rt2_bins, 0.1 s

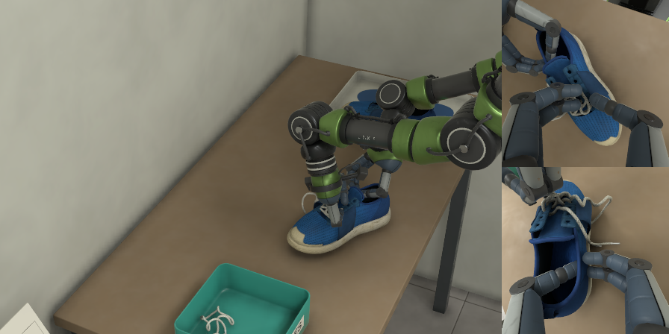R 485 15 54, 37 55 -75, 83 -56 -1, 1, tips 0 -11 128, 12 5 130, -12 8 131. L 483 115 89, -14 -43 -89, -39 85 -35, 10, tips 0 14 130, 12 -13 130, -12 -13 131. Base. Camera 23 1438 1213, 37 -72 -59, -89 -45 -1

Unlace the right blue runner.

0 128 128 128 128 128 128 255 128 128 128 128 128 128 128 128 128 128 127 127 128 128 128 235 128 128 128 128 128 128 128 128 128 128 128 128
